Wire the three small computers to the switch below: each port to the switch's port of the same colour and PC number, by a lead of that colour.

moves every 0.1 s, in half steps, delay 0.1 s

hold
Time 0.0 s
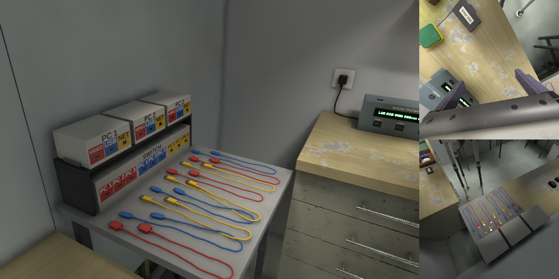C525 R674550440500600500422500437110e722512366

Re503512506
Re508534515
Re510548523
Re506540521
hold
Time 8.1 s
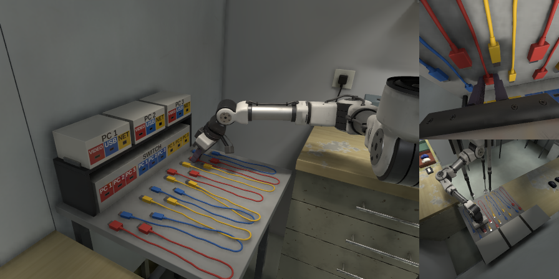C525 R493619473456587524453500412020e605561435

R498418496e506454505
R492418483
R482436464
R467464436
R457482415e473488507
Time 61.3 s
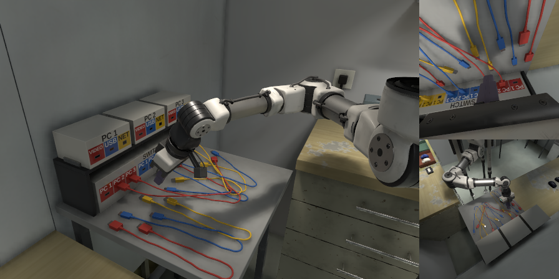C525 R470602410456587524452501412000e576549438

hold
R498500502
R487502507
R475508511
R462520520
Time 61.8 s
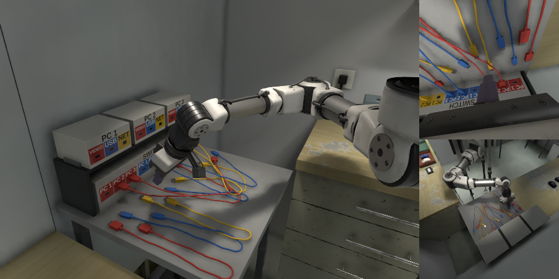C525 R469603410456587524452500412000e575549438

R457534526e468516495
R457550524e472522495
R466560520e475528493
R476552514e483528494
R487534507e492518497
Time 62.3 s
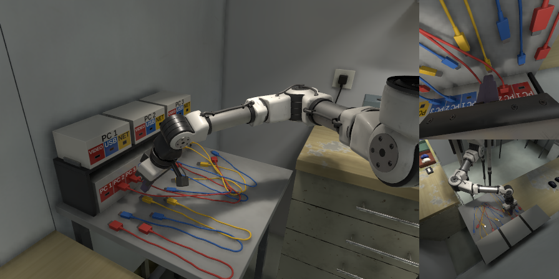C525 R459614416457587524452501412000e568554437

R507516493
R524506484
R528498483
R524498484500500500525
R515500490
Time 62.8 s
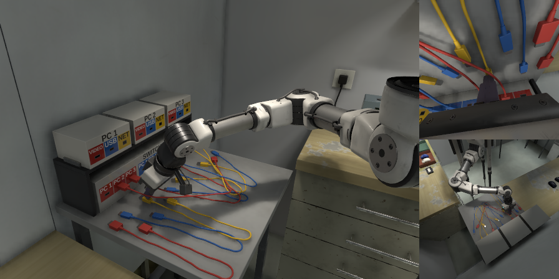C525 R462617414456587524452500412000e569557437

hold
hold
hold
hold
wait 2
R496506502500498500500
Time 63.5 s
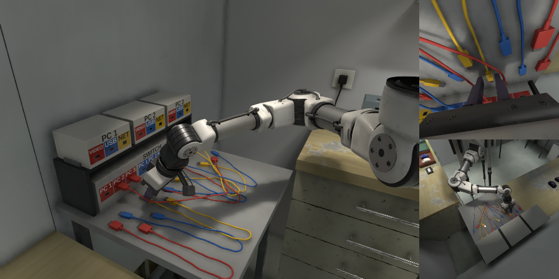C525 R463617413456587524452500412025e570557437

R494512503
R491516505
R492516503498498500500
R494510501
R498504502
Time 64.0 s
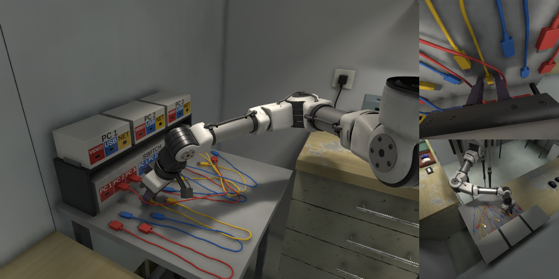C525 R462620413456587523453500411025e570559437

hold
R500500500500500500475
R500500500
hold
hold
hold
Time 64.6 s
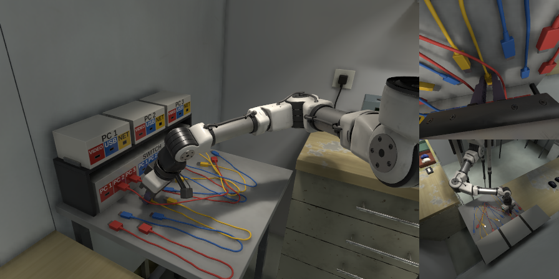C525 R461620413456587523454500411013e570559436

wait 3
R504488498e502486502
R509472495
R517446492
R523428488
R528422499e527456507
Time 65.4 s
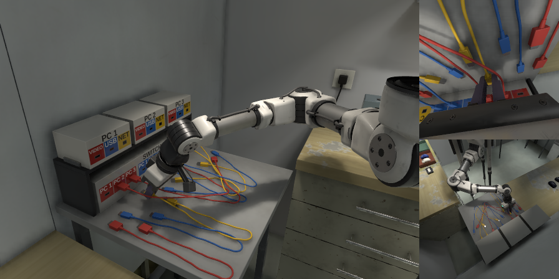C525 R464613412456587523454500411013e571556437

R533432516e536456506
R535456544500502500500e554468506
R539478571
R540492591
R544498599e571502496
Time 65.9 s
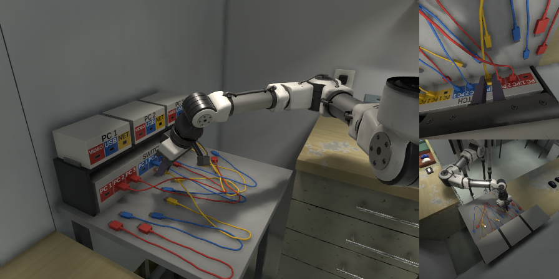C525 R473600422456587523453500412013e582547439

R543500603e567498495
R543500603502502500500e561500493
R543504603e553504494
R541500603e543496493
R536512592
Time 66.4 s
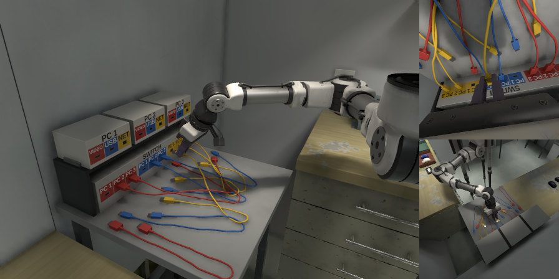C525 R482600446456587524453500412013e598548437

R522514577
R504536553
R488552535
R484550520
R485536510e482510502
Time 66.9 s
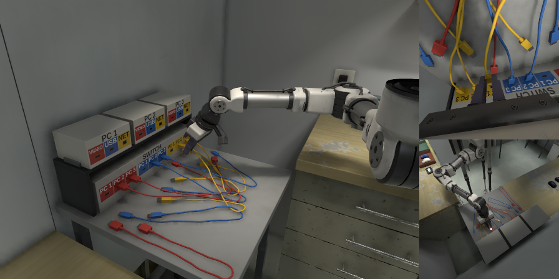C525 R486607464456587524452500412013e601553437

Re490502501
R498506500
R500502500
hold
hold
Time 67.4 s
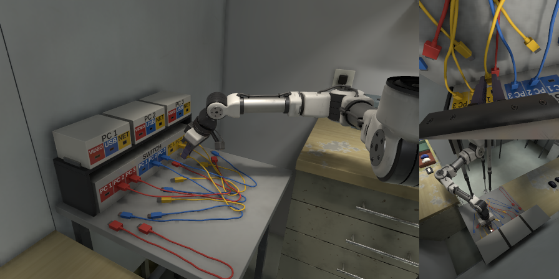C525 R484612465456587524452500412013e599555437

hold
R491494505
R483492508498500498500
R479492512
R481494510
R483498510
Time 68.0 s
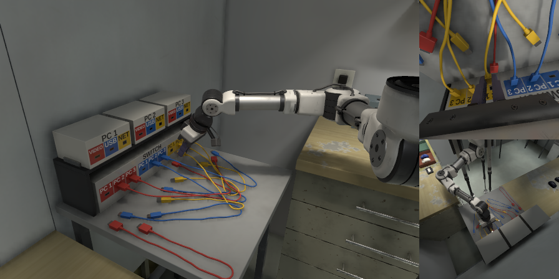C525 R481610467457587523452500412013e596554437

R485500508
R487500509
R487500507
R487500507
R487502507502500502500
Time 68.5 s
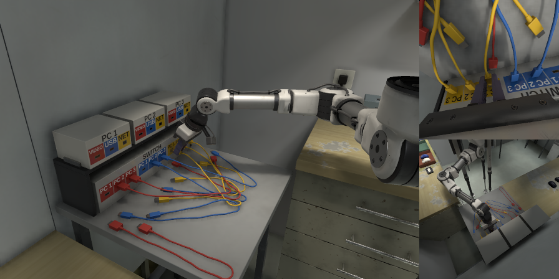C525 R478610469457587524452500412013e592554438

R485502508
R485504508
R481504510502500502500e488498501
R481506512502500504500e488500501
R483506510
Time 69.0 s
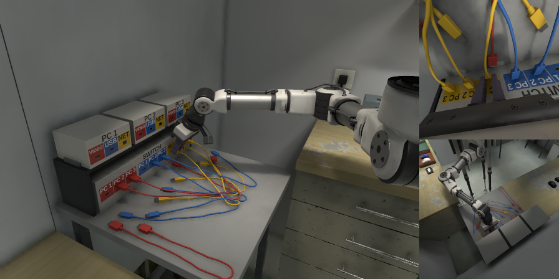C525 R475610470457587524452500412013e589554438

R481506512
R481506512504500504500
R483506510
R489504507502500502500
R494502503
R498500502500500500500
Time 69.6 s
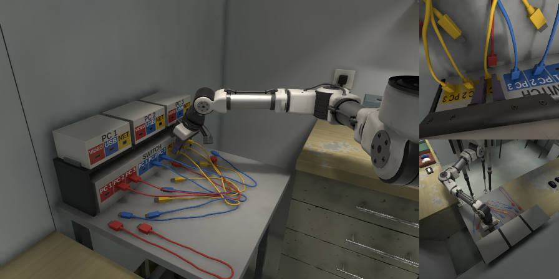C525 R475610470457587524452500412013e589554438

R500500500
R500500500
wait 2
R496500502
R494500503500500500512
R492500503
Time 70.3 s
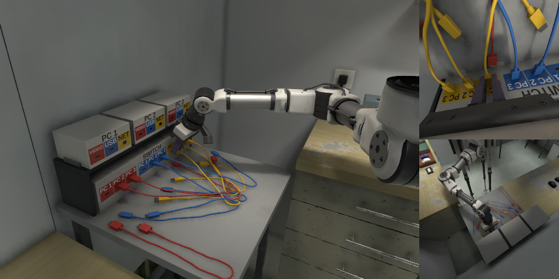C525 R475610470457587524452500412013e589554438

hold
hold
R500500500
R510490497
R519480490
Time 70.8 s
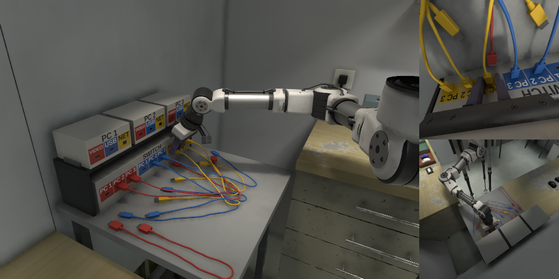C525 R474610470457587524452500412025e588554438

R530466481
R535456470500500500503e545472497
R527462455500496500500e532474497
R507474436500492500500e520480498
R485488416500488500500e500494500
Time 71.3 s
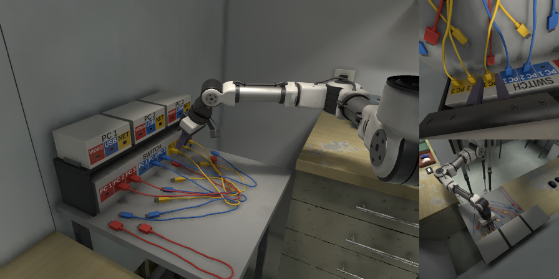C525 R481602464457587524453500412025e596549438

R472494402500486500500e486496502
R465498392500486500500e475498503
R468500390500486500500e467498505
R466498390500486500500e461498504
R468502390498484500500e455502503
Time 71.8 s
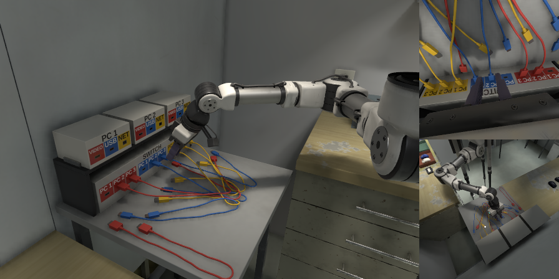C525 R475600439454587519463501407028e592547438

R465494392498484502500e455492503
R469500392500484500500
R467496392500486500500
R467498394500486500500
R472500408500488502500e444500496
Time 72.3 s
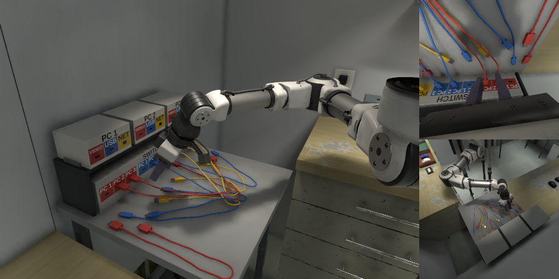C525 R467600411452587512476501403028e579547439

R475504429500490502500
R480510458500494500500
R486516480498496500500
R492512495
R498506500
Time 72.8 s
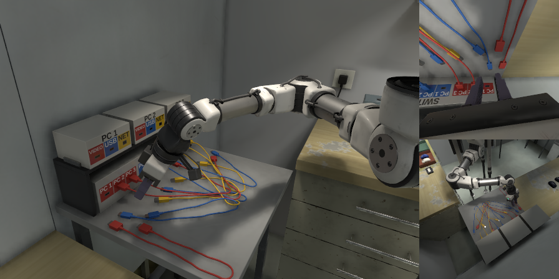C525 R462601395451587509483500401028e568549437

hold
hold
R492510501500502500500
R484524502500506500500
R473546505502508498500
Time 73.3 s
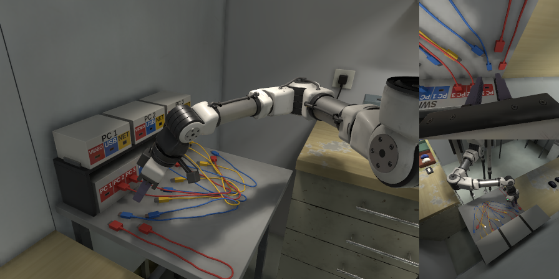C525 R460604395451587509483500402028e568550437

R467560507502510498500e463526490
R465564508e469528491
R469554507
R479542506
R485526504
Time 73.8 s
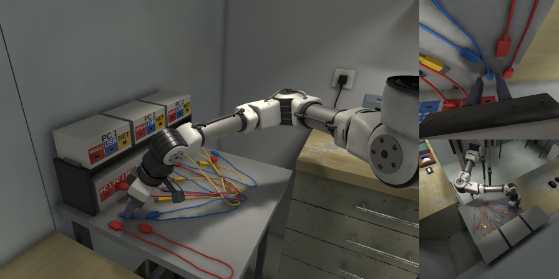C525 R452617397452587512477501403028e560556435

R494514501
hold
R500500500
R500498500500500500472
hold
R500500500
hold
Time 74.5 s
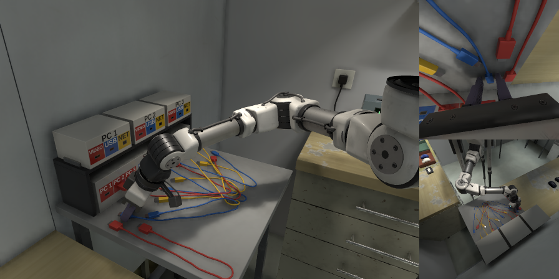C525 R451620397452587512478501403027e558559434

hold
hold
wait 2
R500486500
R500468500
R500440502e503464506
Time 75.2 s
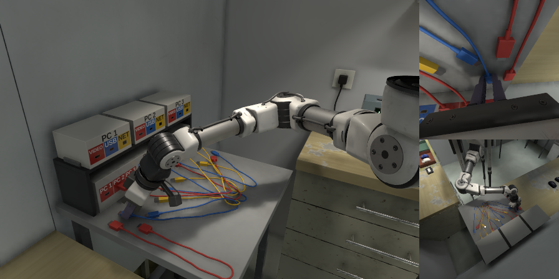C525 R451618397452587512478501403015e558558434

R502420504e503452506
R508418515500504500500e511452507
R521434530500508500500e527466509
R536462558500514500500e553482514
R549482582500520500500e571488516
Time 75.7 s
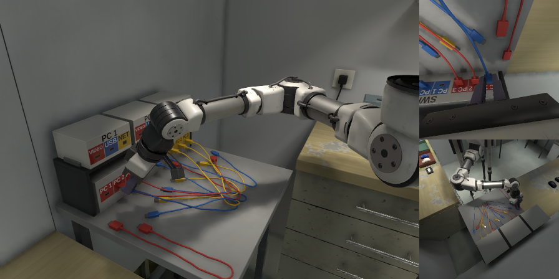C525 R454601402452587514474501403015e561549436

R560496595498522500500e581498513
R562498595500524500500e578500508
R553506588500524500500e568502505
R540522575500520500500e544510501
R514538558500512500500e524514501
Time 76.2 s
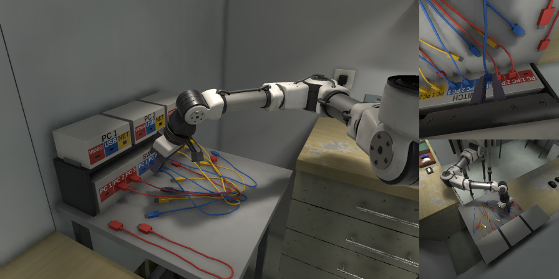C525 R468600425455587522455500410015e579548439

R496550538
R486548521
R487536511
R491520505
hold
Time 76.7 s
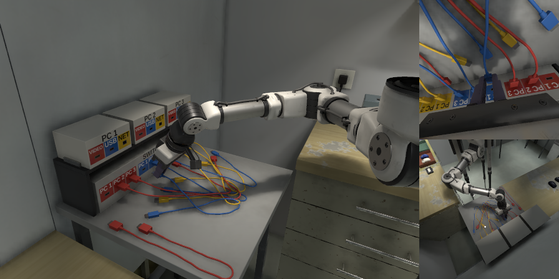C525 R467610432456587524452500412015e581553438

hold
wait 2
R492496503
R483494508
R476494514
R474494513
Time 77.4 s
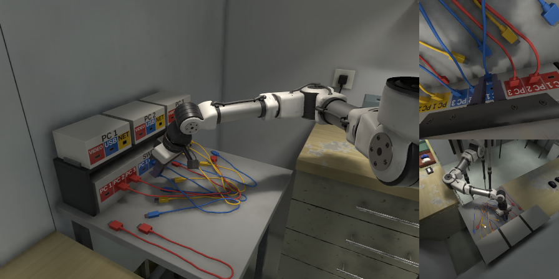C525 R464610434456587524452500412015e579553438

R479496512
R483498510
R485500506
R487502507
R487502507502500502500
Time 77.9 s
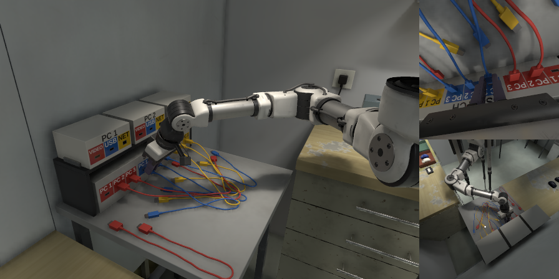C525 R459610436456587524452500412015e574554438

R485504510e490498499
R480504514504500504500e488498499
R476506516
R476506516
hold
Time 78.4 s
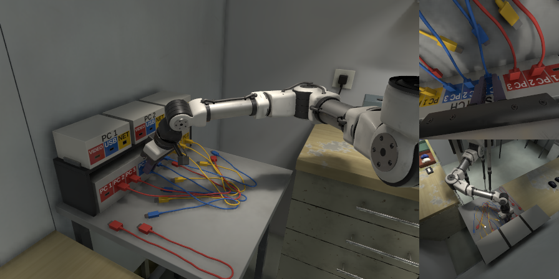C525 R458610437456586524452501412015e573553438

R483506512
R483506510
R489504509502500504500
R496502504502500502500
R500502502500500502500
R502500500
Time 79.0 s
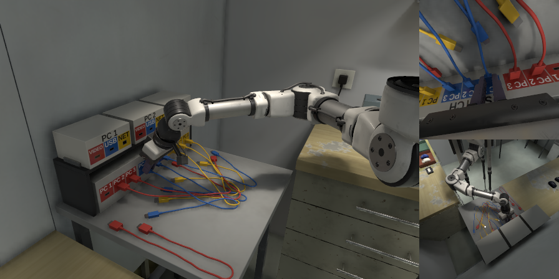C525 R458610437456587524452501412015e572553438

R502500500500500500500
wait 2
R498500502
R494500503500500500512
hold
R493502505
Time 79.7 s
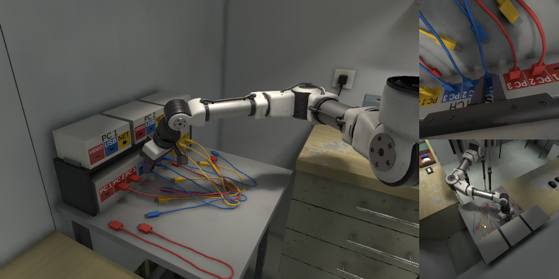C525 R458610437456587524453500412015e572553438

hold
R502500500
R511490495
R519478488
R531464477e528472505
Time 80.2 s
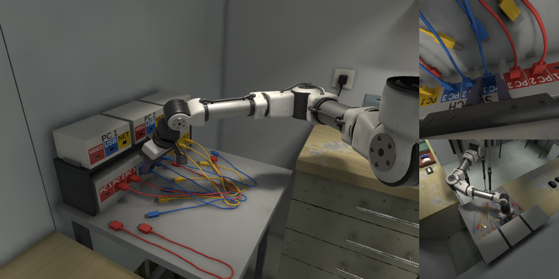C525 R457609437456587524452500412027e573553438

R538456466500500500505
R528464447
R508476426
R492490407
R483496394e446496494
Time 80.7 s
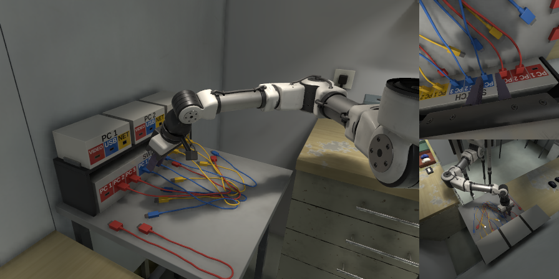C525 R464601426456587524452500412032e576548438

R480498385e433490491
R480498385
R482498387
R482498391
R484500406e430500478
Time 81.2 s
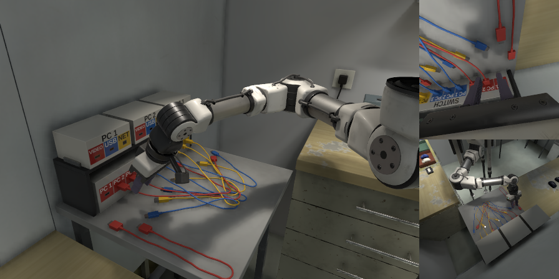C525 R460600398456587524452500412032e560548436

R486502426e442494480
R488508459e459500488
R490516483
R492514499
hold
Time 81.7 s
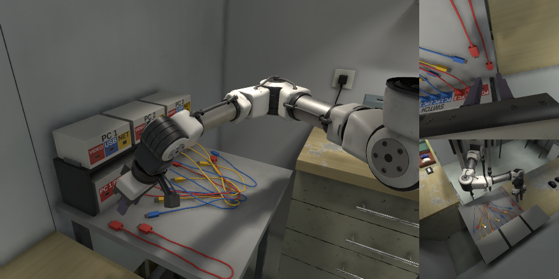C525 R457601382456587524452501412032e547548431

hold
hold
R494512503
R487526509
R478546514
R472558519e487526491
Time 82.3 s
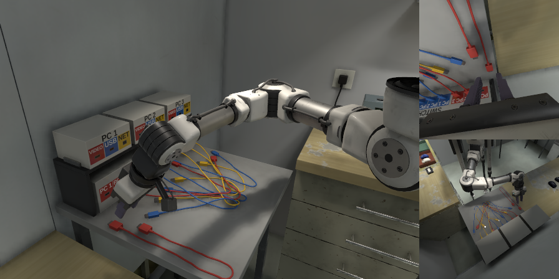C525 R455605383456587524452500412032e547550431

R470562519e487526491
R472554515
R481542512
R487526507
R493514505
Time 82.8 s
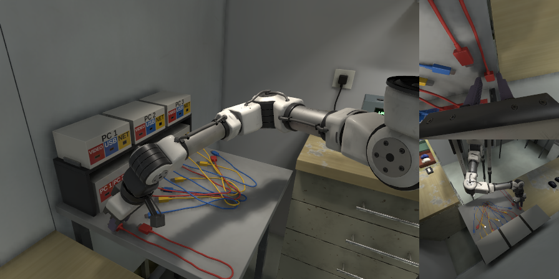C525 R448618387456587524452500412032e544557429

hold
hold
R500498500500500500468
hold
hold
hold
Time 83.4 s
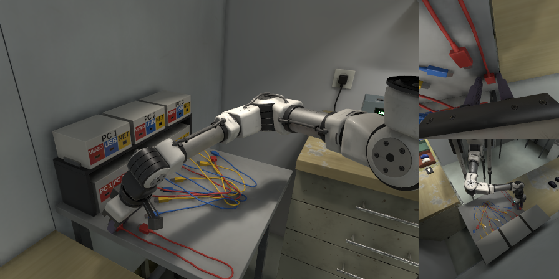C525 R447620387456587524452500412031e544558428

hold
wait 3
R500490500
R500476500
R501460510e505472507
R503454525
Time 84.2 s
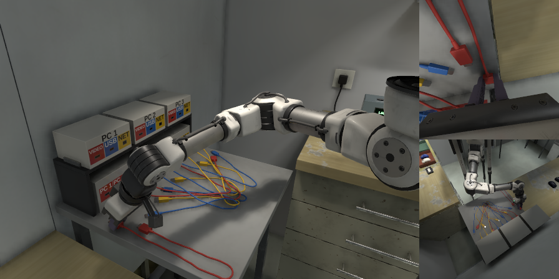C525 R447618387456587524452500412020e544557429

R505466543
R506486555
R505498551
R502500536
R502502518
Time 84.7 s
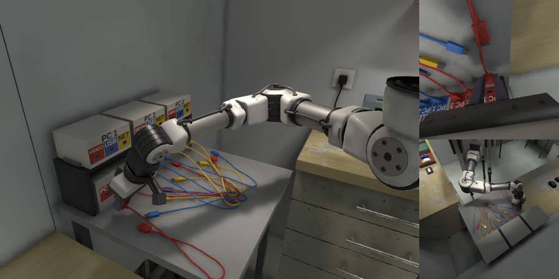C525 R448611396456587524452500412020e550553432

hold
hold
hold
hold
R491496505500500498500
R483494508498500498500
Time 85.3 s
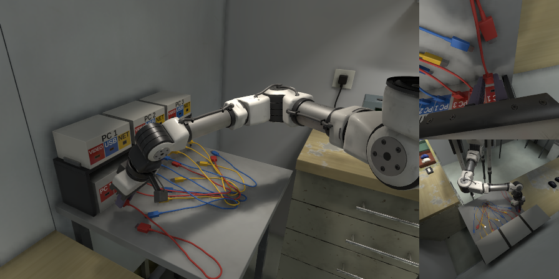C525 R448611400456587524452500412020e551553432

R475494511e483488494
R474496513e485492494
R478496514
R485500508
R487500509
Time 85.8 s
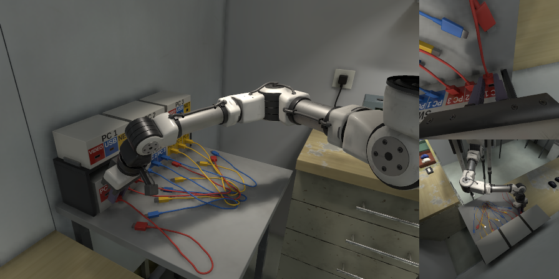C525 R443610403457587523452500412020e548552431

R487500507502500502500
R485502508
R485504508502500502500
R481504512502500502500
R476506514502500504500
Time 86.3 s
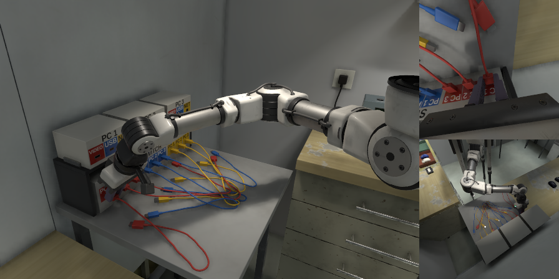C525 R440610404457587524453500412020e547552430

R478506514
R483506510502500504500
hold
hold
R489504507502500504500
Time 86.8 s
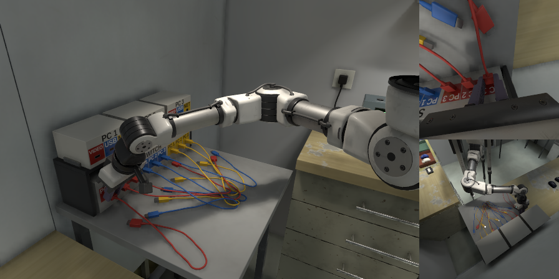C525 R439610404457587524452500412020e546553430

R496502504500500502500
R500502502500500500500
R502502500
hold
R502502498
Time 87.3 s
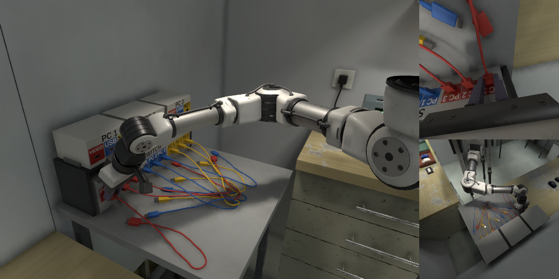C525 R439610404457587524452500412020e546553430

hold
hold
R498502502e498494500
R494502503498500498512e492494497
R493502505e492494497
Re494500497
